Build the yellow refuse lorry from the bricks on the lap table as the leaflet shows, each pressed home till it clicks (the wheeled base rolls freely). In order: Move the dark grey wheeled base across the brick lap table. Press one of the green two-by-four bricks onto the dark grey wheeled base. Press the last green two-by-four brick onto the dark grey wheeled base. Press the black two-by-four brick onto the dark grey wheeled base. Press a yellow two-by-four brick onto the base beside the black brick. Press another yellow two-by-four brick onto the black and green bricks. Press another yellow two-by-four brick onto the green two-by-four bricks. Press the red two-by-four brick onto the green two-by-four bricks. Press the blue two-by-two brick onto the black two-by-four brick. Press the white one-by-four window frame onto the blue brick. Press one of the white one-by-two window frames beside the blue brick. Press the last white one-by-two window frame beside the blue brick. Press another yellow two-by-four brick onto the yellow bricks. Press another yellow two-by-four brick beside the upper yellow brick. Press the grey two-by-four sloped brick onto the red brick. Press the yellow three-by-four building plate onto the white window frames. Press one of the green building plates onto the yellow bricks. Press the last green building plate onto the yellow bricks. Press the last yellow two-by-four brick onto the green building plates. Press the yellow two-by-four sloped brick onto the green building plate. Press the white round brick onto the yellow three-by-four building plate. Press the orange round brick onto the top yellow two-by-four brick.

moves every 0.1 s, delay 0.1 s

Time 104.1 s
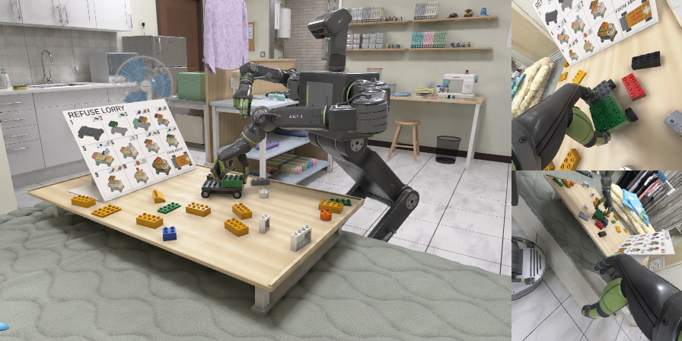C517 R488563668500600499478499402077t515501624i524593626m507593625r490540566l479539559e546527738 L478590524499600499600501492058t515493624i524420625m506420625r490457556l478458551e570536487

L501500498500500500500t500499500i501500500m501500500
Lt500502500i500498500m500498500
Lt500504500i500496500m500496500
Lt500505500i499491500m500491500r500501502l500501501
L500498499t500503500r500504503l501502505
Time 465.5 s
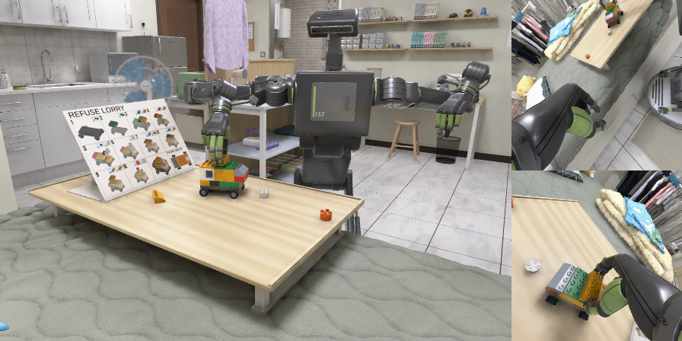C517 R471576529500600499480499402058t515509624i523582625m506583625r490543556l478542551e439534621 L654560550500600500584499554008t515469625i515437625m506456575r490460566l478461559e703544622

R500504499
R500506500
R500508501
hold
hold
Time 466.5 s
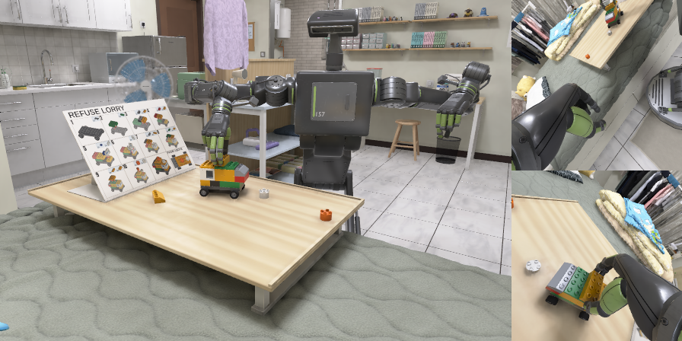C517 R471576529500600498480498402058t515510624i523582625m506583625r490543556l478542551e439534621 L654560551500600500584500554008t515469625i515437625m506456575r490460566l478461559e703544622

R499499500t500498500i500502500m500502500
Rt500496500i500504500m500504500
Rt500494500i500506500m500506500r500499502l500499501
R500498500t500496500r501497503l500499503
R500492500r500498506
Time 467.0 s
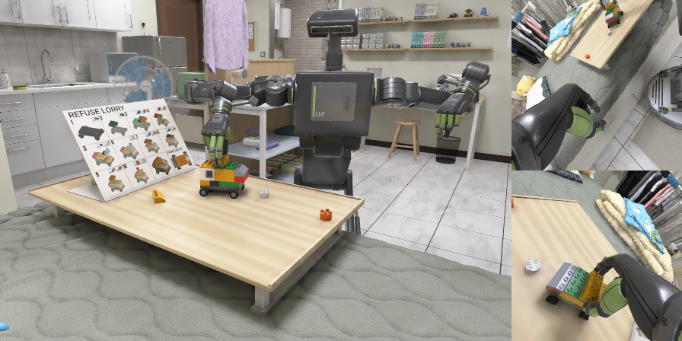C517 R471576530500600498480498402068t515505624i523587625m506588625r490543556l478541551e439533621 L654560550500600500584499554008t515469625i515437625m506456575r490460566l478461559e703544622

R500486499t500507500i500494500m500494500r500499508l501498507
R500485499501500500500t500513500i500488500m500488500
R501488499502500500500t500513500i500488500m500488500r500500504
R502493498502500500500t500511500i500488500m500488500
Rt500510500i500490500m500490500
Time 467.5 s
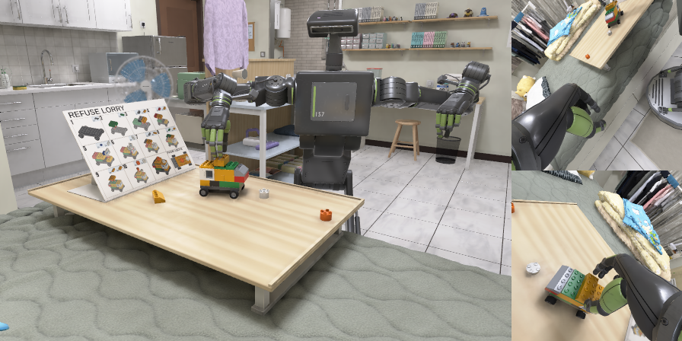C517 R471570530500600499480499402050t515514624i523579625m506579625r490540566l479539559e439534620 L654560551500600500584500554008t515469625i515437625m506456575r490460566l478461559e703544622

R501500499501500500500t500508500i500495500m500495500
Rt500503500i500497500m500496500
Rt500499500m500499500
Rt500506499i500495499m500495499r500500499l500501499
Rt500501500i500499500m500499500r500500499l500500501
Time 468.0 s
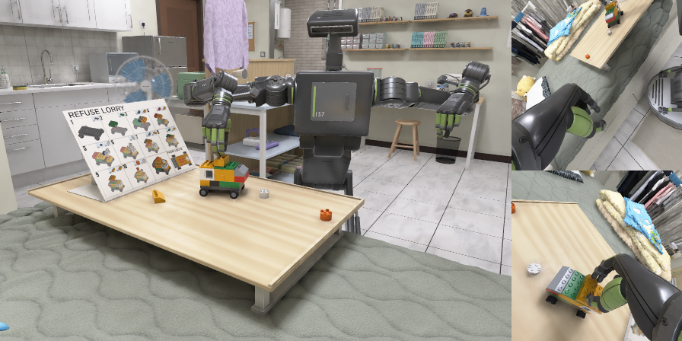C517 R472570530500600501480501402031t515523624i523569625m506569625r490540566l479539559e439535618 L654560550500600500584500554008t515469625i515437625m506456575r490460566l478461559e703544622

Rt500507499i500497499m500497499l501500500
Rt500499500i500502500m500502500r500500501l500500501
hold
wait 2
R500503499
R500505499
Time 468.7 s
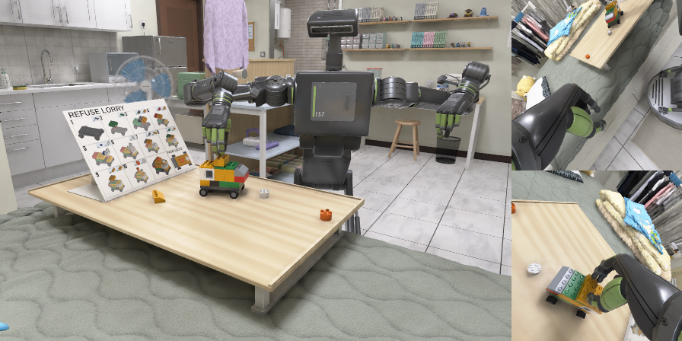C517 R472570530500600501480501402029t515525624i523569625m506569625r490540566l478539560e439535618 L654560550500600500584500554008t515469625i515437625m506456575r490460566l478461559e703544622

R499507500
R499507500
R500507500
R500510501i500501500
R500512501t500505500i500499500m500498500r500500499l501500499
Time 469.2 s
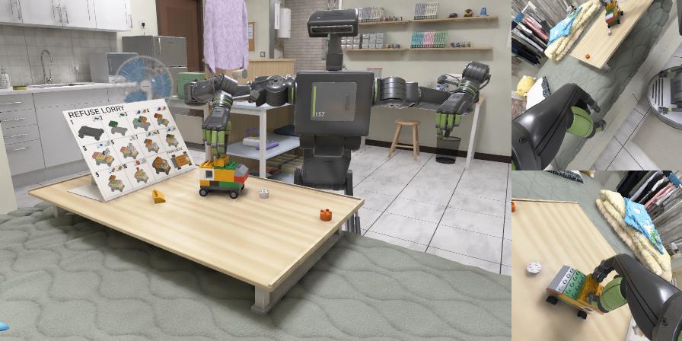C517 R472571530500600500480500402028t515525624i523569625m506569625r490540566l478539560e439535619 L654560551500600500584500554008t515469625i515437625m506456575r490460566l478461559e703544622

R500514501t501509498i500496499m500497499r500500497l501500497
R499515501t501515497i500493499m500494499
R498516500t502513497r500500497l501500497
R498517499501500500500t500495502i500503501m500503501r500500502l500500502
R499518500t500490503r500500502l500500502
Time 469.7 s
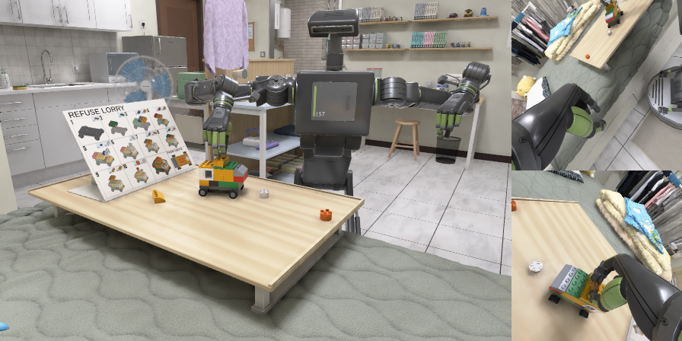C517 R472572530500600500480500402017t515533622i523563624m506566624r490540563l479539557e439535619 L654560551500600500584500554008t515469625i515437625m506456575r490460566l478461559e703544621

Ri501509503m500507504r500500502
Rt500487503i501508503m500508504r500500501l500500501
Rt500484503i501509503m500509504
Rt500482503i501510502m500509504
R498501498500500500500t500480503i502511502m500510504
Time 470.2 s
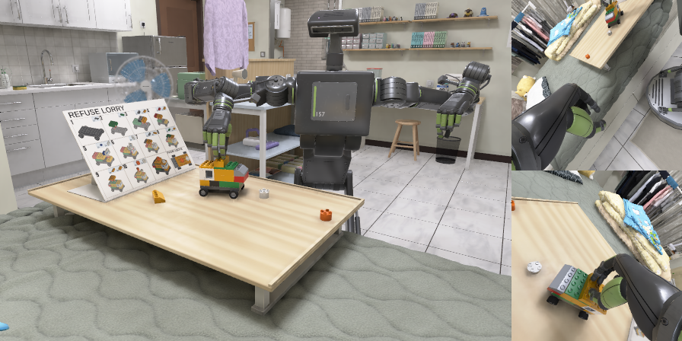C517 R472573530499600498480498402015t515534623i523564625m506565623r490540566l479539559e438534620 L654560551500600500584500554008t515469625i515437625m506456575r490460566l478461559e703544622

Rt500478503i502512502m501511504
Rt500480502i502512502m501510503
Rt500484501i501508501
Ri499499500m500506502
Rt500485501i499493499
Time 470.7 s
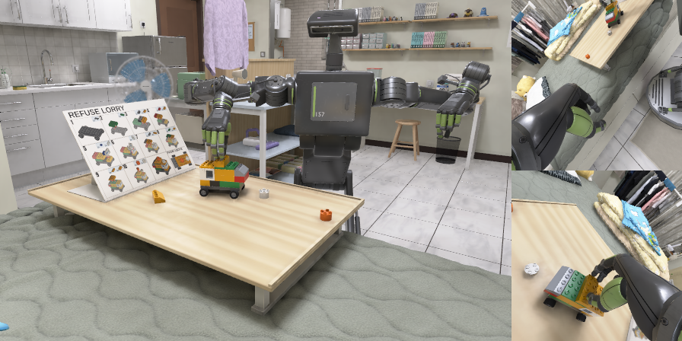C517 R471572529499600497480497402033t515525624i525576627m506571626r490540566l479539559e438534620 L654560550500600500584500554008t515469625i515437625m506456575r490460566l478461559e703544622

Rm500505502
Rm500504502
R501512504504500499500
R502521506506500498500
R503524507506500498500i500498500m500503502
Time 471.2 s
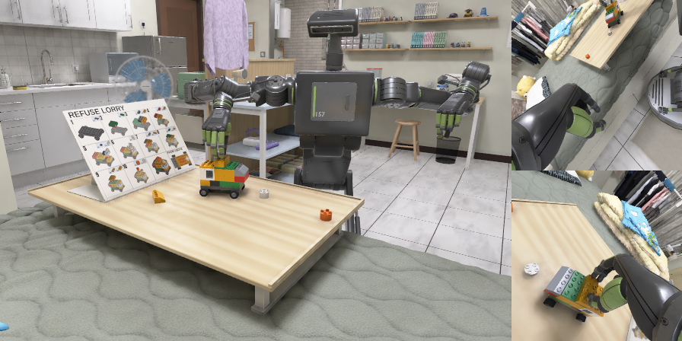C517 R471572529499600497480497402031t515525624i524570626m506571626r490540566l479539559e438534620 L654560550500600500584500554008t515469625i515437625m506456575r490460566l478461559e703544622

R502524507i499497499
Rt500484502m500500502
Ri499495499
Rt500483502i499494499m501499502
Rm501498502
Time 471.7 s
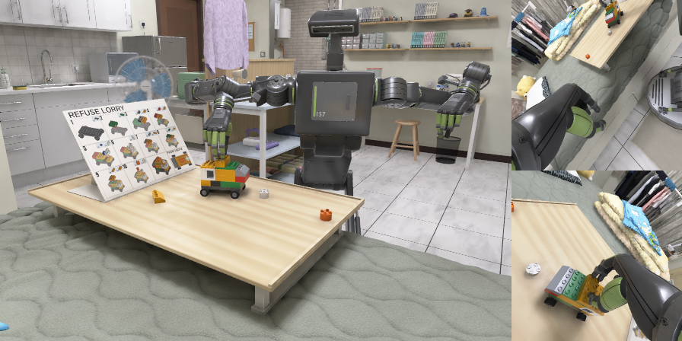C517 R472572529499600498480497402031t515526624i524572626m506572625r490540566l479539559e439534620 L654560551500600500584500554008t515469625i515437625m506456575r490460566l478461559e703544622

Rt500479502i499497499m501502502
R501520506t500478502
R501514505503500499500t501477502
R501510504502500499500t500476501
R501507503501499499500t500476501
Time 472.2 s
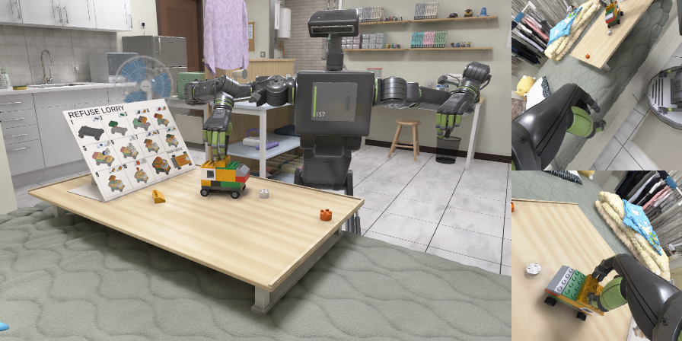C517 R472572529499600498480498402031t515525624i523571625m506572625r490540566l479539559e439535619 L654561550500600500584500554008t515469625i515437625m506456575r490460566l478461559e703544622

R501504502t500476500i500500499
R501500502i501502501m500507503
R500490501t500487499i501503501m500506501
R499477500t500512500m500503500
R500473499t500518500i500501500m500499499
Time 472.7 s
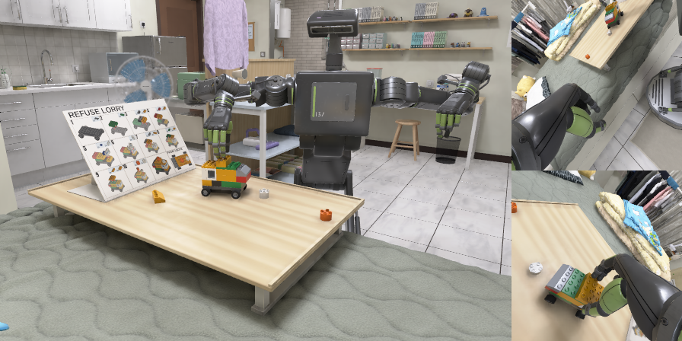C517 R473570530499600499481498402057t515502625i524571625m507575627r490540566l479539559e438534620 L654560551500600500584500554008t515469625i515437625m506456575r490460566l478461559e703544622

R500476499t500516500m500498499
R500485499t500508499m500498499
R500494500
hold
hold
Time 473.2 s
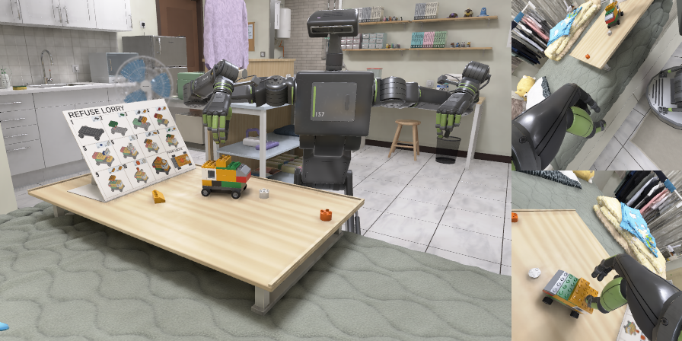C517 R473560530499600499481499402037t515521625i524572625m507573626r490540566l479539559e439535616 L654560550500600500584500554008t515469625i515437625m506456575r490460566l478461559e703544622

R500500499
Rt500498501i500503501m500498499
Rt500490502i498512502m499486491
Rt500479501i496521501m498477476
Rt500473498i494524498m499474461
Rt500478497i494521496m502486462
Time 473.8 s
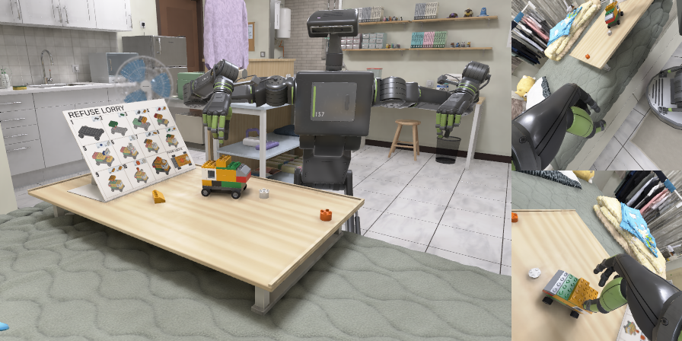C517 R473560530499600499481499402046t515510626i522585628m504558614r490540566l479539559e439535616 L654560550500600500584499554008t515469625i515437625m506456575r490460566l478461559e703544622

Rt500487497i495512497m501495479
Rm500500490
Rm500500496
Rm500500497
R494497497500498500500
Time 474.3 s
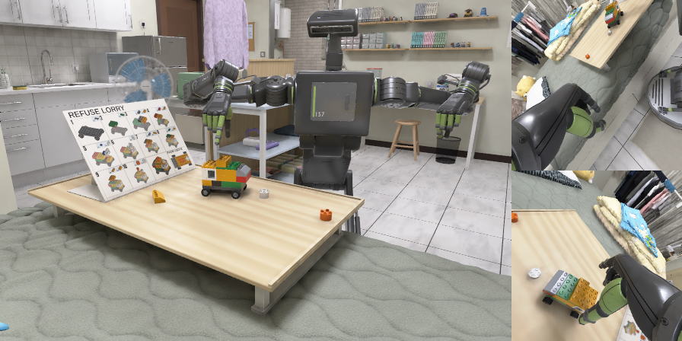C517 R473560530499600499481499402072t515488623i515606624m506544575r490540566l479539559e439535616 L654560550500600500584499554008t515469625i515437625m506456575r490460566l478461559e703544622

R485494494500495500500t500504501i500498501
R473499490501491500500t500511502i500489502
R463509487501488499500
R459518486501486499500
R459522486500486500500t500505501i500496501
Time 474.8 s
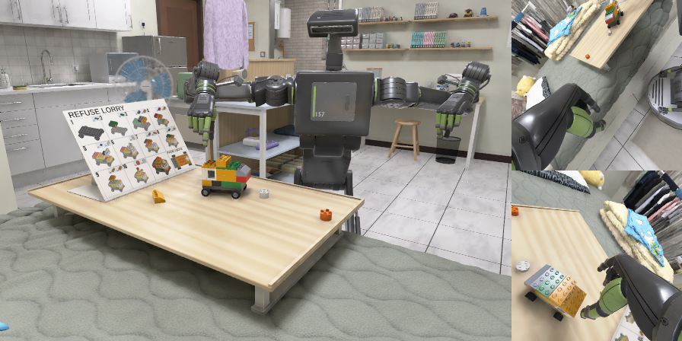C517 R459562525500600500496500400057t515498625i515595626m506543575r490540566l479539559e438534619 L654560550500600500584500554008t515469625i515437625m506456575r490460566l478461559e703544622

R459524485500486500500t500499500i500500499
R460525485501486500500t500505501i500494501m500500499
R461526486501486501500t501517501i501483501m500500497r500500497l500500498
R462528487500487501500t500499500i500499500m500501500r500501500l501500500
R466528488500488500500t500504500i500495500m500500499r500500499l500500499
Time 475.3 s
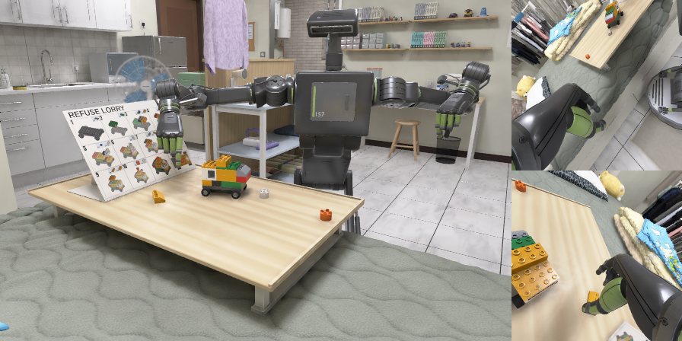C517 R437576518501600501522501402039t515509626i515583627m506544573r490540564l479539558e439539614 L654560550500600500584500554008t515469625i515437625m506456575r490460566l478461559e703544622

R471528489500489501500t500491498i500511498m500500502r500500502l500500501
R480525492500493501500i500508499
R489520496500496501500t500494499m500500501
R495511498500498501500
R498504500
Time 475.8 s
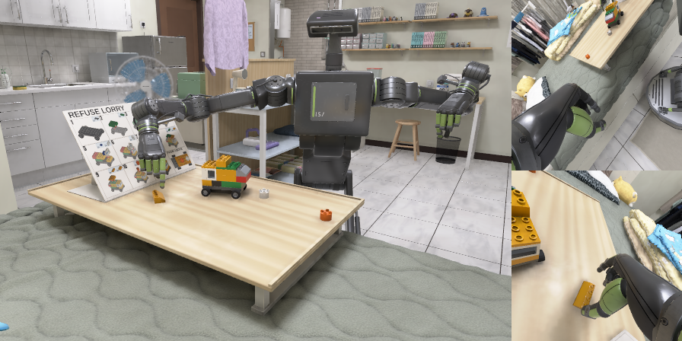C517 R425589514500600502536501407054t515500624i515594626m506544574r490540566l479539559e441547603 L654560550500600500584499554008t515469625i515437625m506456575r490460566l478461559e703544622

R500500500
hold
hold
R497507501
R494515502499500500500
R495520502e500503502
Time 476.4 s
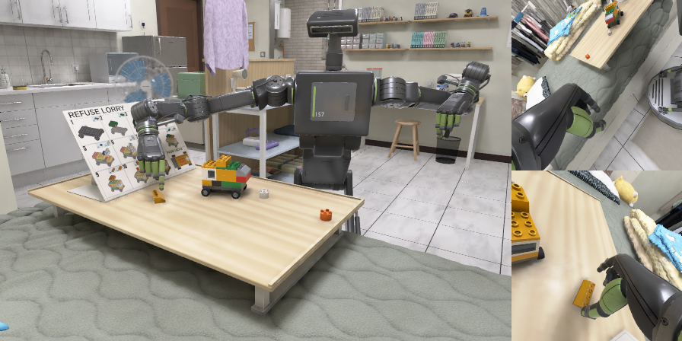C517 R424591514500600501536501407054t515499624i515594626m506544574r490540566l479539559e442548603 L654560550500600500584499554008t515469625i515437625m506456575r490460566l478461559e703544622

R497521501499500500500
R498518501
R500513500
hold
R500501500
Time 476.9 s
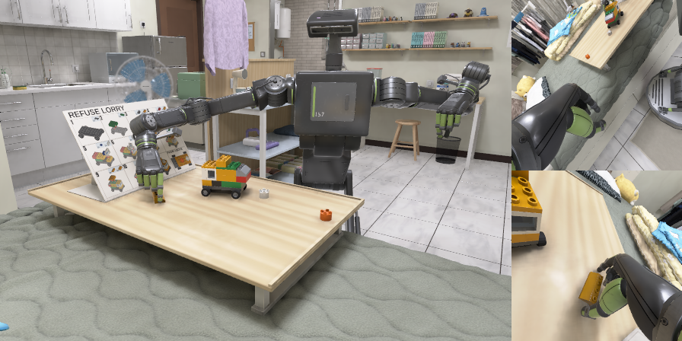C517 R422601515500600500536500407054t515499625i515594626m506544574r490540566l479539559e442550603 L654560550500600500584499554008t515469625i515437625m506456575r490460566l478461559e703544622

Rt500504500i500496500
hold
Rt500504500i500496500
Rt500504500i500496500
Rt500504500i500496500
Rt500504500i500496500
Rt500504500i500496500
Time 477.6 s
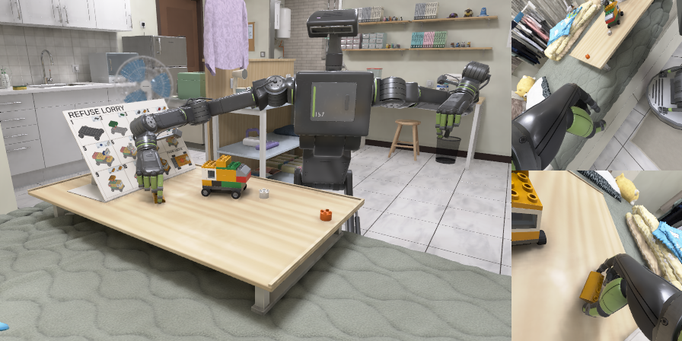C517 R422601515500600500536500407044t515506624i515587626m506544574r490540566l479539559e442550603 L654560550501600500584499554008t515469625i515437625m506456575r490460566l478461559e703544622

Rt500504500i500496500
Rt500504500i500495500
Rt500509500i500491500m500500499r500500499l500500499
Rt501520498i501480498m500500497r500500497l501500497
Rt502530495i503472495
Ri503472495m500500497r500500497l501501497
Rt502530495i503470494m500500497r500500497
Rm500500497r500500497l500500498
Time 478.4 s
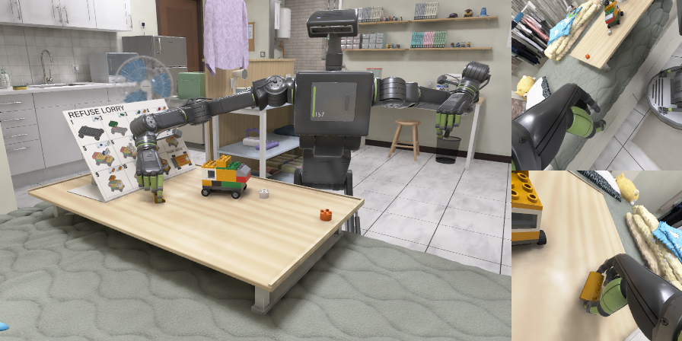C517 R422601515500600500536500407038t515511624i516583626m506544571r490540563l479539556e442550603 L654560550500600500584499554008t515469625i515437625m506456575r490460566l478461559e703544622

Rm500500497r500500497l500500498
hold
R502497500m500500497r500501497l500501498
R506487500500501500500
R511475502500503500500m500500497l500501498
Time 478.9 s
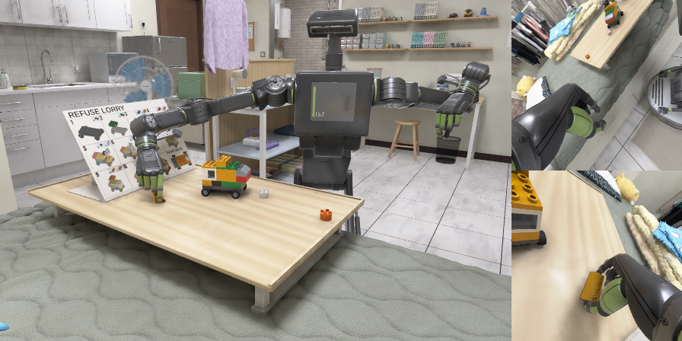C517 R423601515500600500536500407038t515510625i515583626m506544567r490540559l479540553e442550604 L654560550501600500584499554008t515469625i515437625m506456575r490460566l478461559e703544622

R519465504500506500500r499501498
R527459506500509500500
R532458508500510499500m500501499r500501499l500501499
R535459508500510499500
R536461508501510499500r500502499
